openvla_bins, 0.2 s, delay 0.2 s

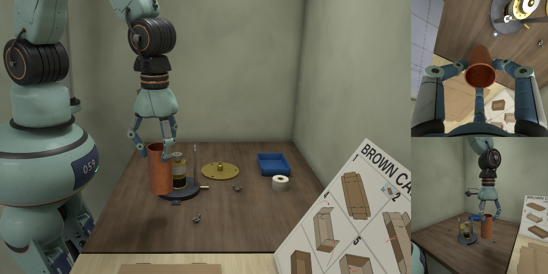R -107 32 746, 0 94 35, 100 0 0, 50, tips 0 -32 147, 29 18 147, -29 17 146. Camera 1274, 0 -94 -35

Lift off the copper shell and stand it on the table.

128 140 132 128 128 128 63 128 128 128 129 127 128 128 128 128
